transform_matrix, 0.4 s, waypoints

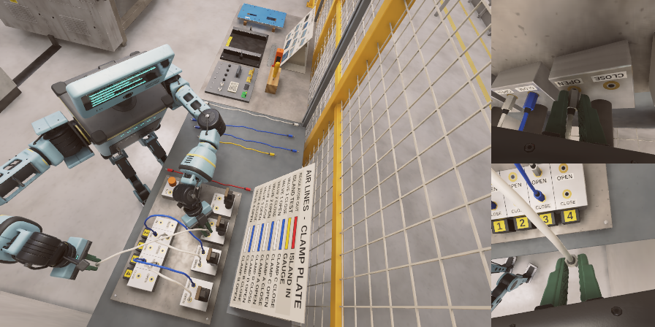R 519 -405 161, 22 16 -96, 61 -79 1, 14. L 675 -51 77, 58 -3 -81, 4 100 0, 15. Base. Camera 891 -202 1062, -30 43 -85, 70 70 11
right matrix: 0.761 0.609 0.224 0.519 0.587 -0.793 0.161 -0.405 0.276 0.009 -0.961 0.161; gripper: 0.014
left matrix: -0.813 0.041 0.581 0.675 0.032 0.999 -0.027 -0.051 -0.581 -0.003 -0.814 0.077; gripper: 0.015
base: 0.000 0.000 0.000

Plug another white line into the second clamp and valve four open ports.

right matrix: 0.761 0.609 0.223 0.521 0.587 -0.793 0.162 -0.405 0.276 0.008 -0.961 0.161; gripper: 0.000
left matrix: -0.821 0.041 0.570 0.675 0.035 0.999 -0.023 -0.052 -0.570 0.001 -0.821 0.059; gripper: 0.000
